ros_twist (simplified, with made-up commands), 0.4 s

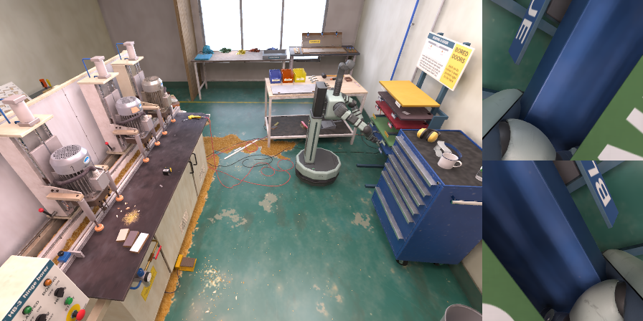R 640 -82 551, 98 17 10, 10 0 -100, 16, tips 12 26 103, 18 55 104, 2 55 104, -10 54 101. L 640 96 551, 98 -16 8, -9 -3 100, 16, tips 13 -26 103, 18 -55 105, 6 -55 104, -10 -54 101. Base. Camera -575 -2384 2047, -12 78 -61, 99 11 -4

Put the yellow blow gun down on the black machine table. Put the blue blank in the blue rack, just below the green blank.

right_twist: {linear: {x: -0.018, y: 0.000, z: -0.001}, angular: {x: 0.00, y: 0.04, z: 0.00}}
right_gripper: {position: 0.035}
right_thumb: {thumb_x: -0.001, thumb_y: -0.029, thumb_z: 0.001}
right_index: {index_x: -0.001, index_y: 0.030, index_z: 0.003}
right_middle: {middle_x: 0.000, middle_y: 0.028, middle_z: 0.003}
right_ring: {ring_x: -0.001, ring_y: 0.027, ring_z: 0.004}
left_twist: {linear: {x: -0.018, y: 0.000, z: 0.000}, angular: {x: 0.00, y: 0.03, z: 0.00}}
left_gripper: {position: 0.032}
left_thumb: {thumb_x: 0.000, thumb_y: 0.026, thumb_z: 0.003}
left_index: {index_x: 0.001, index_y: -0.026, index_z: 0.001}
left_middle: {middle_x: 0.000, middle_y: -0.029, middle_z: 0.003}
left_ring: {ring_x: 0.000, ring_y: -0.027, ring_z: 0.002}
cmd_vel: {linear: {x: 0.000, y: 0.000}, angular: {z: 0.000}}
